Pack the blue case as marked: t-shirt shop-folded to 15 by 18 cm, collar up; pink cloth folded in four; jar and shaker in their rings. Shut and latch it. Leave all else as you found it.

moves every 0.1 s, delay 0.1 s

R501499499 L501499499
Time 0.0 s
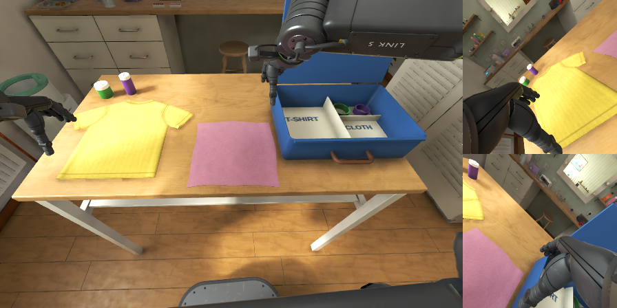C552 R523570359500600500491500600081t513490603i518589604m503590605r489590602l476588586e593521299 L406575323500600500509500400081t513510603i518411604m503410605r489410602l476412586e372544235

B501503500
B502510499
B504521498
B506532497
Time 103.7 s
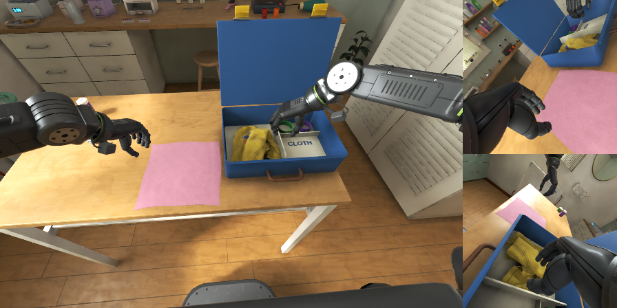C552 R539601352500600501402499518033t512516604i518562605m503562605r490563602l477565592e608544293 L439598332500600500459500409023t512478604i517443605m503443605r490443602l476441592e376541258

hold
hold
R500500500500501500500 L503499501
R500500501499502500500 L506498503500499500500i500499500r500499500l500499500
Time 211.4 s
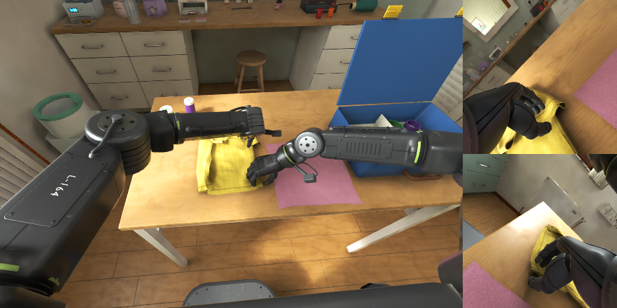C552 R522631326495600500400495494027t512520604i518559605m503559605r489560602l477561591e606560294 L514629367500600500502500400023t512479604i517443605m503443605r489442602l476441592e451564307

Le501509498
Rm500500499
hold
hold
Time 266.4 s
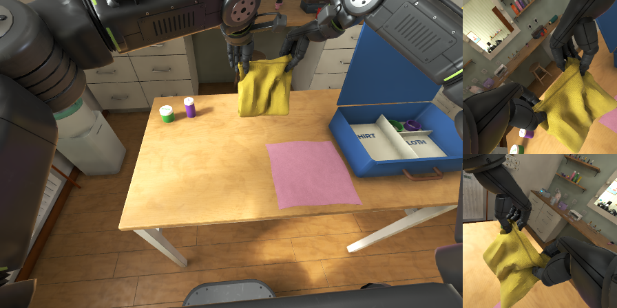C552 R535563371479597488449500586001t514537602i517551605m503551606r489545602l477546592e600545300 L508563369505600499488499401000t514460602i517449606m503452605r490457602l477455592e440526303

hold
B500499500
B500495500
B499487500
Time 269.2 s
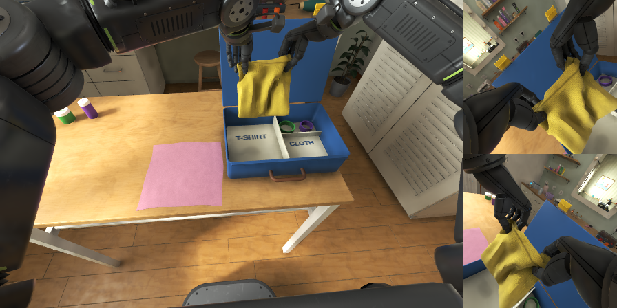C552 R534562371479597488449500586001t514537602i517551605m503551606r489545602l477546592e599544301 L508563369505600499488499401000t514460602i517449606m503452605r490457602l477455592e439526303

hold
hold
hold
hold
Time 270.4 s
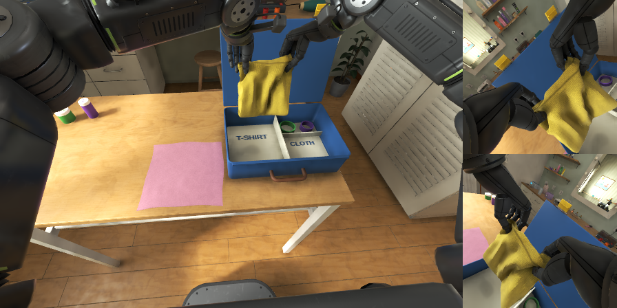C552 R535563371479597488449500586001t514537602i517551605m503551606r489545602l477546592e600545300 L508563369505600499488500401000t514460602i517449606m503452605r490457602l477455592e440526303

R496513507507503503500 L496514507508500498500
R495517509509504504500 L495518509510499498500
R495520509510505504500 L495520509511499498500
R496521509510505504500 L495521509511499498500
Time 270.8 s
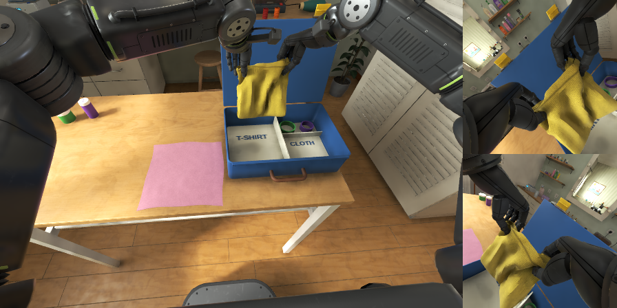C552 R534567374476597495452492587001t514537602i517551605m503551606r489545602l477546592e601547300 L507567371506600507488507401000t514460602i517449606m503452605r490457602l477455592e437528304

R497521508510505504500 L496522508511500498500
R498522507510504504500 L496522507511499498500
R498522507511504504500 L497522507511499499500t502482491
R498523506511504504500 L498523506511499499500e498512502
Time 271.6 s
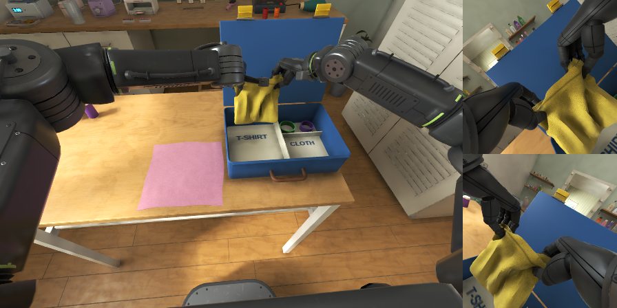C552 R532582380468592520462468587001t514537602i517551605m503551606r489545602l477546592e605558296 L506582378508594532491533406000t514460602i518448606m503451605r490457602l477455592e433537305

R499522503510503503500 L499522503510499499500
R499517501508502502500 L499517502508500499500
R499512500506502502500 L499512501506500499500
R498506499 L499506500
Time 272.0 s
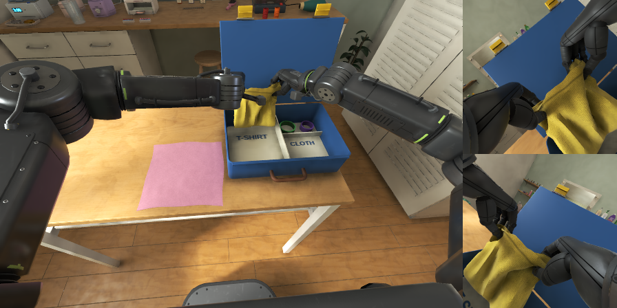C552 R532590382465588531467457584001t514537602i517551605m503551606r489545602l477546592e606563293 L506590380509590542492543410000t514459602i517448606m503451605r490457602l477456592e433544306

R499503499
Re499497502
hold
hold
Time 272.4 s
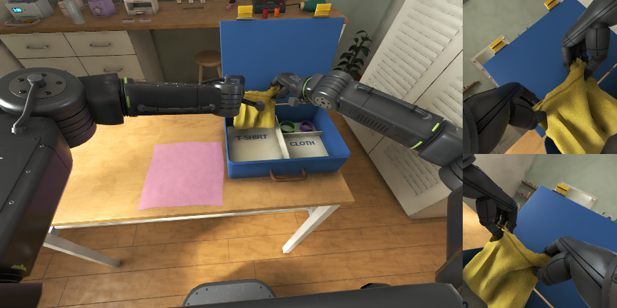C552 R532591383465587534468455583001t514537602i517551605m503551606r489545602l477546592e606565293 L506591380509589545492545411000t514459602i517448606m503451605r490457602l477456592e433545306

hold
hold
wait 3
R499499499 L499499499501500500500
R499499500501500500500 L499500500
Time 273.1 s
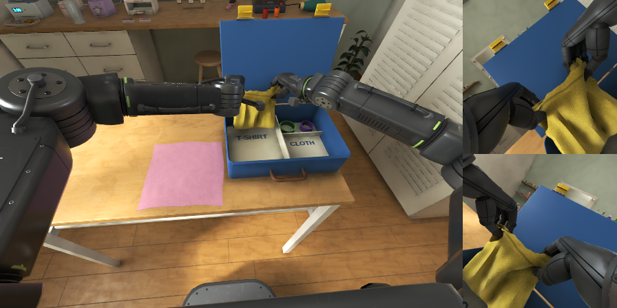C552 R532591383465587534468455583001t514537602i517551605m503551606r489545602l477546592e606564293 L506591380509589545492545411000t514459602i517448606m503451605r490457602l477456592e433545306

R499499501502500501500 L498501501503500500500
R499500502503500501500 L498501501504500499500
R499500502504500501500 L498502502505500499500
R498501503506501502500 L498503503506500499500
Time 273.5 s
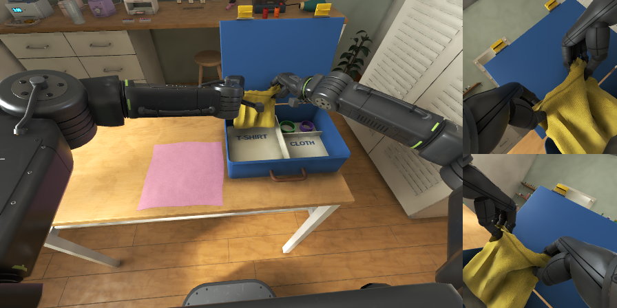C552 R532592384464586536469453582001t514537602i517551605m503551606r489545602l477546592e606565293 L505592381510587547492548413000t514459602i517448606m503451605r490457602l477456592e433546306

R499503503507501502500 L498505503507500499500e502508501
R499505503508501503500 L498507503509500499500e502510501
R499507503509501503500 L499508503511500499500
R499509502510501503500 L499510502512500499500
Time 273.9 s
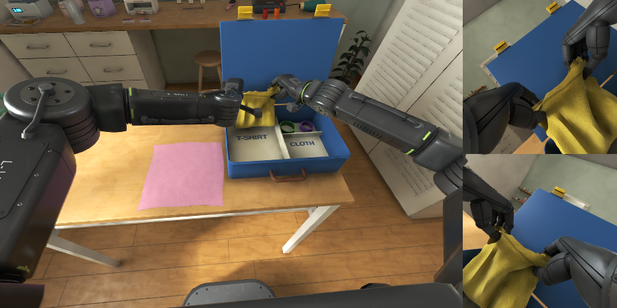C552 R532593385462582543471445579001t514538602i517551606m503551606r489545602l477546592e606568292 L505594383510583555492556417000t514459602i517448606m503451605r490457602l477456592e433549306

R499511501510501503500 L498512501511500499500
R499513500510501504500 L498513499511500499500
R499516498509501504500 L499515498509500499500
R500518496508501503500l500499500 L500516496507500499500
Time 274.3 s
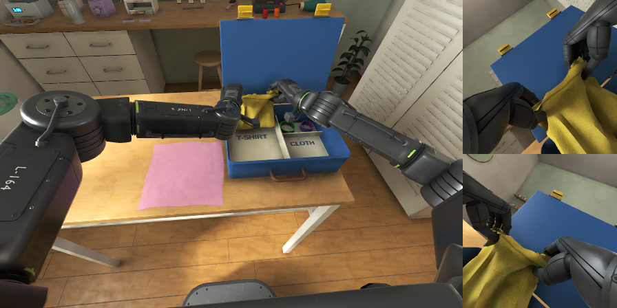C552 R532596386459575552474436572001t514538602i517551606m503551606r489544602l477546592e605577290 L505597384511575565493566425000t514459602i517448606m503451605r490457602l477456592e433555306

R501517493506501502500 L500514494
R500514489504501501500 L499511491
R501510483 L500507486501500499500e498502499
R501506478 L500504483
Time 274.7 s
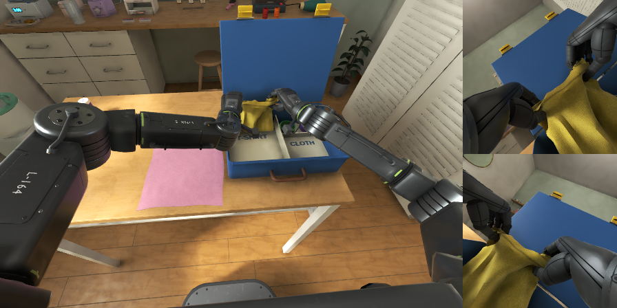C552 R532602384458571557476431568001t514538602i517551606m503551606r489545602l477546592e603586285 L505602382511572568493569428000t514459602i517448606m503451605r490457602l477456592e434560306

R501505475499500500500 L500502481
R501505475498500499500 L500503480
R500506476496499499500 L500504481498500500500
R501506477495499498500 L500504482496500501500
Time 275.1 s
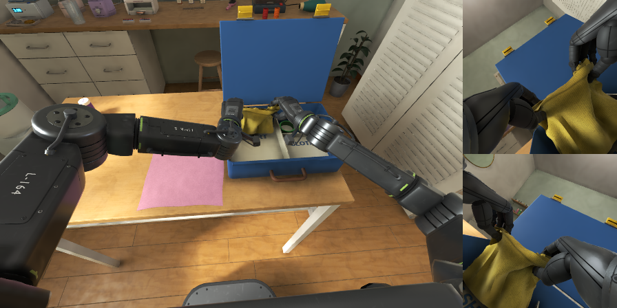C552 R533604377459571556476432569001t514538602i517551606m503551606r489545602l477545592e605590280 L506603376512572569494569428000t514459602i517448606m503451605r490457602l477456592e432560306

R501507478494498498500 L500504483495500501500
R501507481493498497500 L501504483496500501500
R500505487 L500502488497500500500
hold
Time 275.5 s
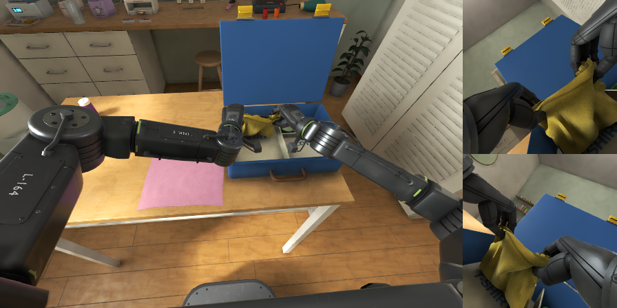C552 R533607370460576551473437573001t514538602i517551606m503551606r489545602l477545592e609587277 L506605371511575565493566425000t514459602i517448606m503451605r490457602l477456592e431561305

R499500497 L499500497
hold
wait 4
L500499500
hold
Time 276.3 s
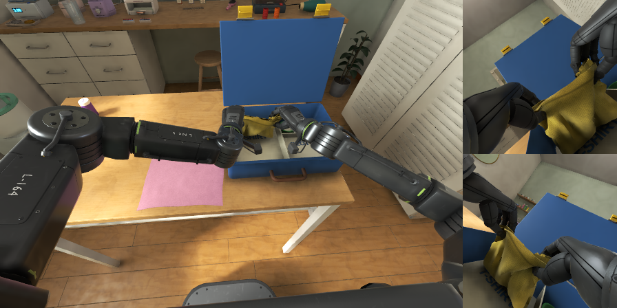C552 R533607369460577549472439574001t514538602i517551606m503551606r489545602l477545592e610586277 L506606370511576564493565424000t514459602i517448606m503451605r490457602l477456592e431561305

hold
hold
R499498499 L499498499
R499496500501500500500 L499496499501500500500
R499493502502500501500 L499493500501501500500e501495501
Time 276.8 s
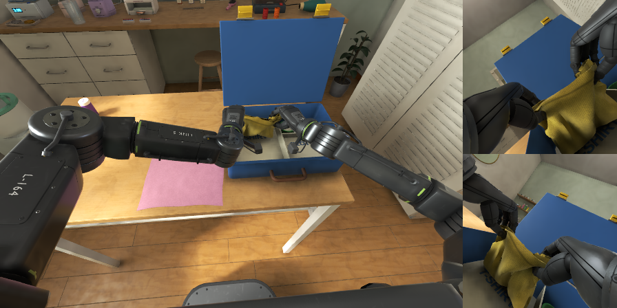C552 R533607369460577549472439574001t514538602i517551606m503551606r489545602l477545592e610586277 L506605370511576564493565424000t514459602i517448606m503451605r490457602l477456592e431561305

R499490504 L499491501502502500500e500493501
R499487506503501501500 L499489503502502500500
R499485507504501501500 L499488504503503499500
R499485509505501501500 L499487506503503499500
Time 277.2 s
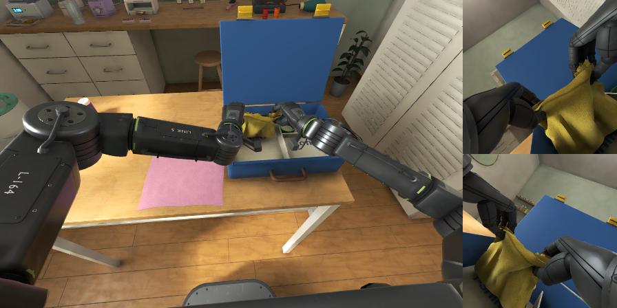C552 R533604371459576551473436572001t514538602i517551606m503551606r489545602l477545592e610586277 L506603371512575565491566426000t514459602i517448606m503451605r490457602l477456592e430559305

R499486510504501502500 L499488507503503499500
R499489512504501502500 L499490509502503500500
R499490513504502501500 L499492509502504500500i500518493
R499491515504501501500 L499493511502503499500
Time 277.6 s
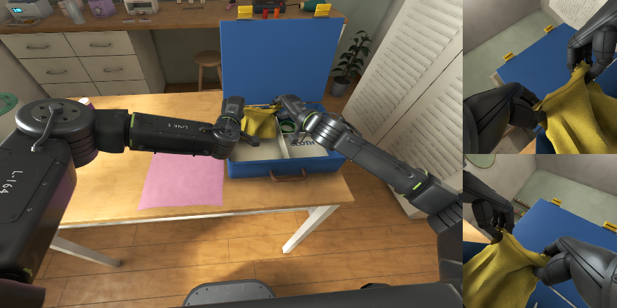C552 R533600375458572555475433570001t514538602i517551606m503551606r489545602l477545592e608586279 L507599374515573567489569428000t514459602i517448606m503451605r490457602l477456592e429557305

R498492516504501501500e492499512 L498494513502503499500
R498493517503501501500e491499512 L498495514502502499500
R498494516503501501500e491500512 L498495515503502500500
R498496515503501501500e490502510 L498497514503501499500m501507497
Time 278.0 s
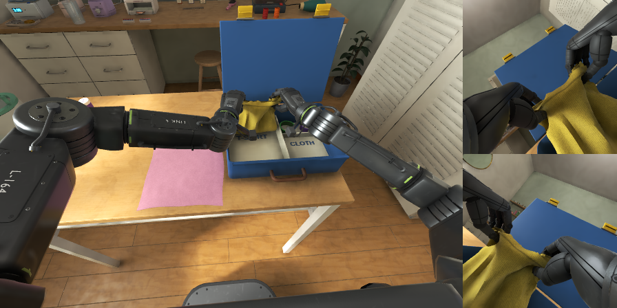C552 R533597381458570558477430567001t514538602i517551606m503551606r489545602l477545592e606586282 L506597379518571568487570430000t515459602i519448606m503452605r490457602l477456592e429557305

R499499514e490504509 L498499513503501499500
R498504512502501501500e488508507 L498504512
R498507510502501500500 L498508510502501500500
R499507506502501500500 L498507506502500500500
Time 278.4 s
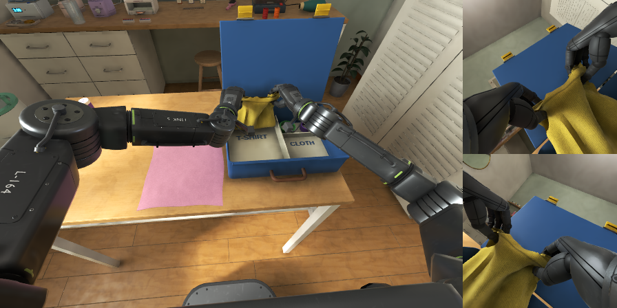C552 R533598386458568560478428566001t514538602i517551606m503551606r489545602l477545592e603587285 L506598383519569570487572432000t515459602i519448606m503452605r490457602l477456592e430558305

hold
L499501500
hold
hold
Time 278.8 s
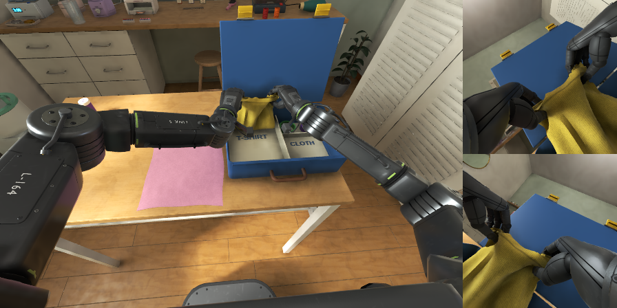C552 R533599387458567562479427565001t514538602i517551606m503551606r489545602l477545592e601589285 L506599385519568571487573433000t515459602i519448606m503452605r490457602l477456592e431560305

hold
R499504498 L499504498
R499509497499500500500 L499509497499500500500e503504500
R499513496498499499500 L500513496498500500500e504504500
R500515495497499499500 L500514495497499500500
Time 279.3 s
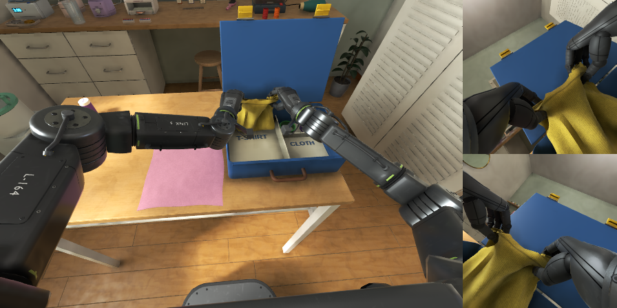C552 R532601387458567561479427565001t514538602i517551606m503551606r489545602l477545592e601590285 L506601385519568570487573433000t515459602i519448606m503452605r490457602l477456592e431561305

R500515494496499499500 L500515494496499500500
R500515493496499499500 L500515493495498501500
R499514492495498498500 L500514492495498501500
R499514492494498498500 L500513492494498501500
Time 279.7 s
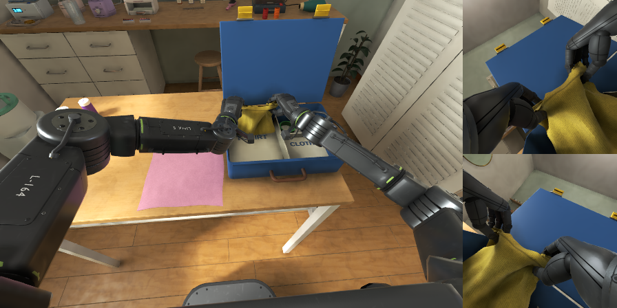C552 R533607385458570558477430568001t514538602i517551606m503551606r489545602l477545592e601591284 L506607383518572567487569429000t515459602i519448606m503452605r490457602l477456592e432563305

R500513492494498498500 L500513491494498501500
R500512492493498497500 L500512491493498501500
R500510492493498497500 L500510491493498501500
R500508492494498497500 L500508492493498501500e503497501
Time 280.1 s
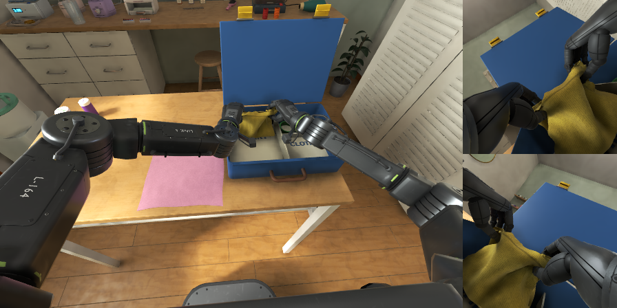C552 R533612383459575551473436572001t514538602i517551606m503551606r489545602l477545592e603588284 L506612380515577562488564424000t515459602i519448606m503452605r490457602l477456592e433564305

R500506493495498498500 L500506494495499501500e505496502
R500504495 L500504496496499501500
hold
hold
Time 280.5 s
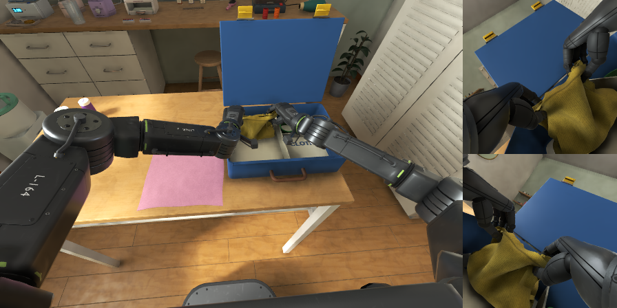C552 R533614381460579547471441575001t514538602i517551606m503551606r489545602l477545592e605584285 L507614378514581558489559420000t515459602i519448606m503452605r490457602l477456592e434563305

hold
hold
R499500498499500500500 L499500498
R499501497498500499500 L499502497499500500500
R499504495497499499500 L499504495498499500500
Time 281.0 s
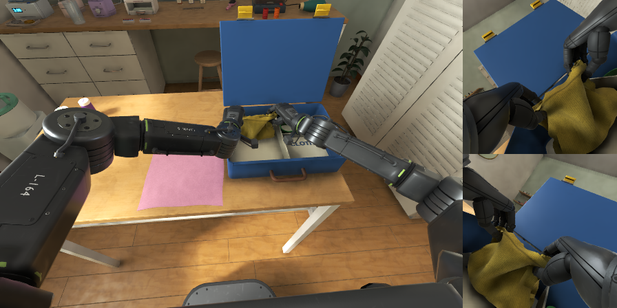C552 R533614380460579546470441575001t514538602i517551606m503551606r489545602l477545592e605584285 L507614378513581557489559420000t515459602i519448606m503452605r490457602l477456592e434562306

R500506493496499498500 L500506493496499500500
R500507491496498498500 L500507491495498501500
R500507489495498498500 L500508489494498501500
R499507487494498498500 L500507487494498501500
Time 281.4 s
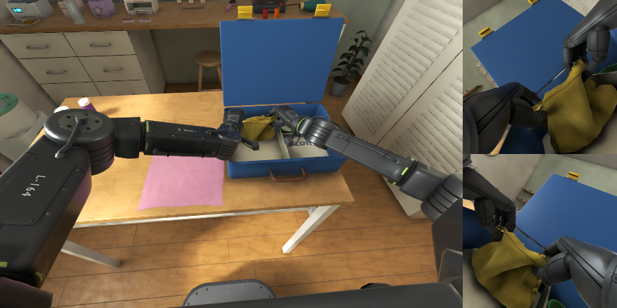C552 R533617378461582542468445577001t514538602i517551606m503551606r489545602l477545592e606582286 L507617376512584554490555417000t515459602i519448606m503452605r490457602l477456592e435563305

R500505487494498498500 L500506486494499501500
R500504486494498497500 L500504486494499501500t501482490
R500503486494498497500 L500503486493500501500
R500503485494498497500 L501502486493500501500
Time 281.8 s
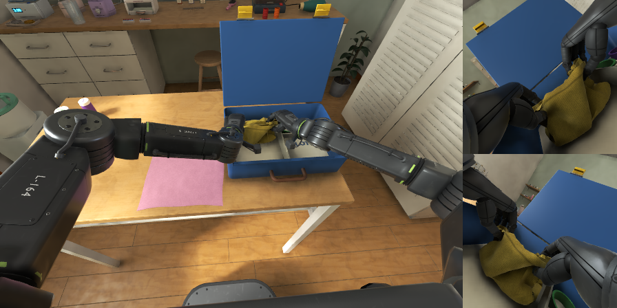C552 R534619374462586535465452580001t514538602i517551606m503551606r489545602l477545592e608578286 L507619372510587548491549413000t515459602i519448606m503452605r490457602l477456592e434563305

R500502484494498497500 L501502485494500501500
R500502484494498497500 L501502484494500500500e500495501
R500501484494498497500 L500501484494500500500
R499500484493498497500 L500500484493500501500
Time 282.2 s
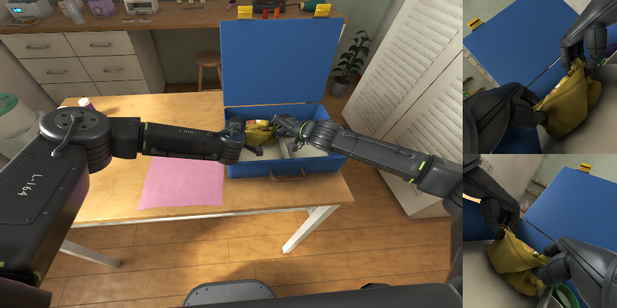C552 R534620369465589529462458583001t514537602i517551606m503551606r489544602l477545592e610575285 L508620367510591541490542410000t515459602i519448606m503452605r490457602l477456592e434562306

R500500484493498497500 L500499485492500501500
R500499484493497497500e504483502 L501499484492500501500
R500499484492497497500 L501499484491500501500
R500499484492497496500 L501499484491500501500
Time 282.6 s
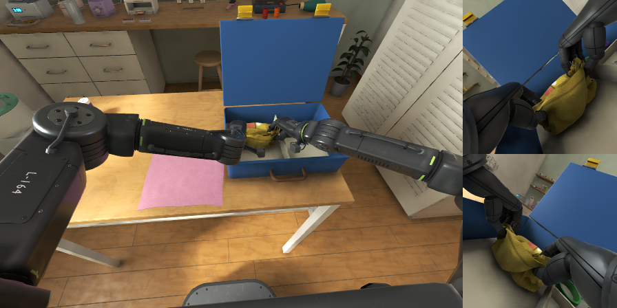C552 R534620364467592521458466584001t514537602i517551605m503551606r489544602l477545592e612571285 L508620362509594533490534407000t515459602i519449606m503452605r490457602l477456592e433560306

R500499485492497496500 L500499485491500501500
R500499485492497496500 L500499485491500501500
R499499485491497495500 L500498485491500501500
R499499484491497495500 L501498485491500501500
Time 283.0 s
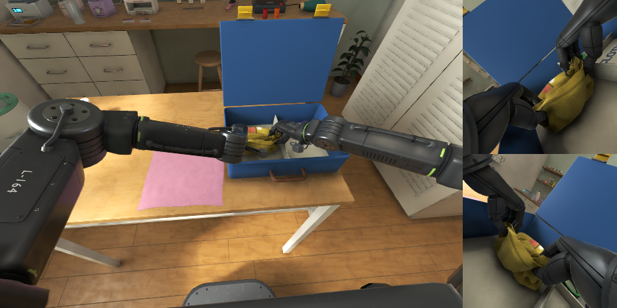C552 R535620359471595511454476586001t514537602i517551605m503551606r489544602l477545592e613566286 L508620356508597523490524403000t515459602i519449606m503452605r490457602l477456592e433558306

R499498485492497495500 L501499485491500501500
R500499485492497496500t502519490 L501499486491500501500e502493501
R500498487493498496500 L500499488492500501500
R500499490495498497500 L500499491494500501500
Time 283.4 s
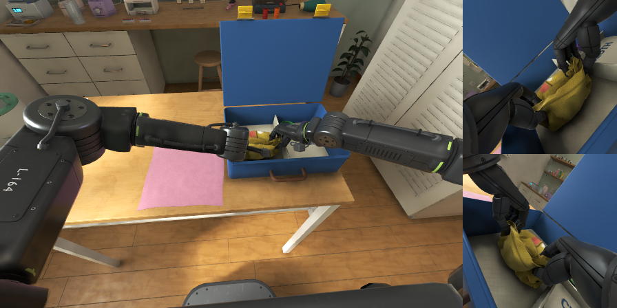C552 R535620354476597501451487586001t514537602i517551605m503551605r489544602l477545592e613563286 L509620351507599513490514402000t515459602i519449606m503452605r490457602l477456592e433556306

R499499493497499498500 L500499494496500501500
R499500496498499499500 L499499496
L499499497499500500500
hold
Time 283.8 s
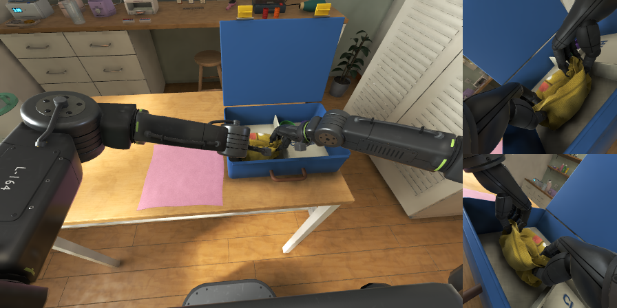C552 R535620352478597497449491586001t514537602i517551605m503551605r489544602l477545592e613562286 L509620350506599509489509401000t515459602i519449606m503452605r490457602l477456592e433555306

L499500499
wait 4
R500499499
hold
hold
hold
R499497500 L499496500
R499493501 L499493501
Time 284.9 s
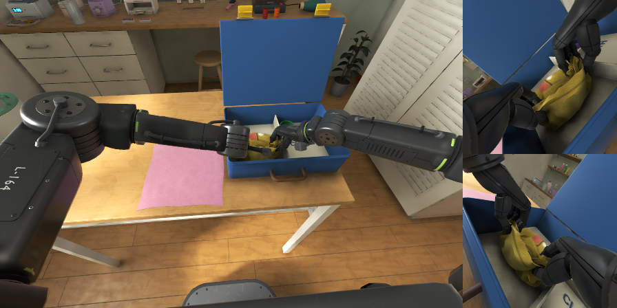C552 R536620352478597497449491586001t514537602i517551605m503551605r489544602l477545592e613562286 L509620350506599508489509401000t515459602i519449606m503452605r490457602l477456592e433555306

R499487504500501499500 L499487504500501499500
R499482506 L498482506
R499477508e497489506 L498477508500502499500
R499474509501501499500 L498474509500502499500
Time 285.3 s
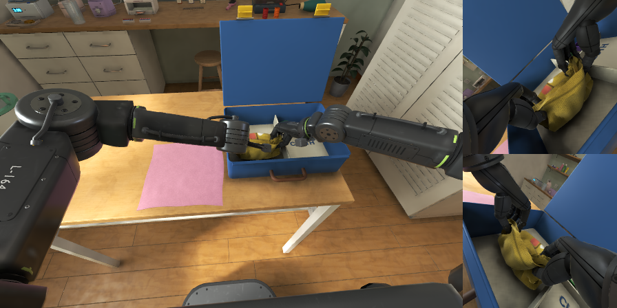C552 R536617353478598497450492586001t514537602i517551605m503551605r489544602l477545592e613561287 L509617351507599508489509401000t515459602i519449606m503452605r490457602l477456592e432553306

R499472509 L498473509500502498500
R498472508500502499500 L498472509499502498500e497483499
R498472508 L498471509499502498500
R498471509499501499500 L498471509498502499500
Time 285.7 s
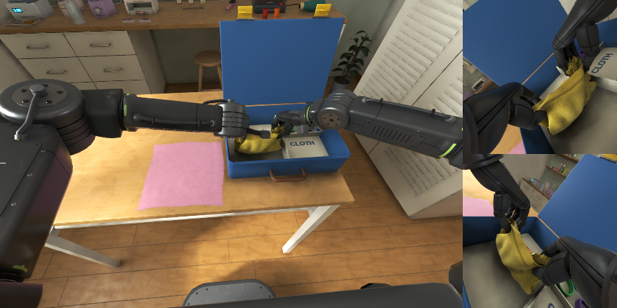C552 R536608356479598498450492586001t514537602i517551605m503551605r489544602l477545592e612557288 L509608354509599508487509401000t515459602i519449606m503452605r490457602l477456592e431549306

R499470509498501498500 L498471508497502499500
R499471508 L498471508497501500500
R499470506498501498500 L499471506497501500500
R498471505498500499500 L499471505
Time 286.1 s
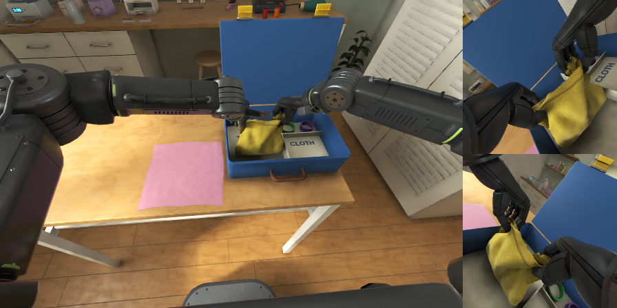C552 R535599360481598496452494587001t514537602i517551605m503551605r489545602l477545592e611554290 L508599357510599504485506401000t515459602i519449606m503452605r490457602l477456592e430543305

R498470504498500499500 L499471504498500500500
R499471503498500499500 L499471503498500500500e502484498
R499470502498500499500 L499470502498500500500
R499470501 L499470501
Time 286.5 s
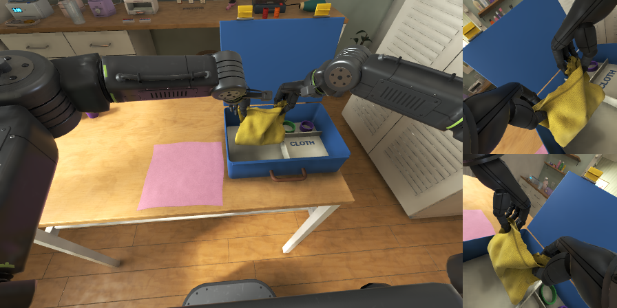C552 R535589361482598494452497588001t514537602i517551605m503551605r489545602l477545592e609551292 L508589359510600502484503401000t515459602i519449606m503452605r490457602l477456592e430538305

R498470501499500499500e494487506 L499470501499500501500
R498470500499500499500e494485505 L499470501499500500500
R499472500 L499472500499500500500
R499474500499500499500 L498475500499500500500
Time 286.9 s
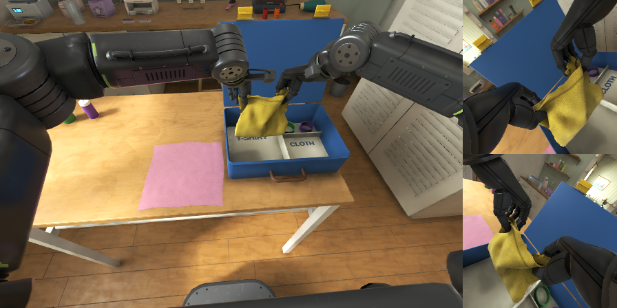C552 R535580362483598492452499588001t514537602i517551605m503551605r489545602l477545592e608547293 L508580360509600500484502401000t515459602i519449606m503452605r490457602l477456592e431534304

R499479500 L499479499499500500500
R499485499 L499485499
R499491499
hold
